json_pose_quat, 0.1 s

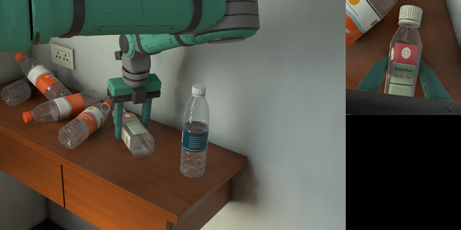R 353 524 22, -5 16 -99, 96 26 0, 61. Camera 276 -545 614, 16 88 -45, 99 -15 5
{"arm": {"position": [0.353, 0.524, 0.022], "rotation": [0.068, -0.604, -0.792, -0.052], "gripper": 0.061}}

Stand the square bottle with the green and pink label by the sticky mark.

{"arm": {"gripper": 0.059}}
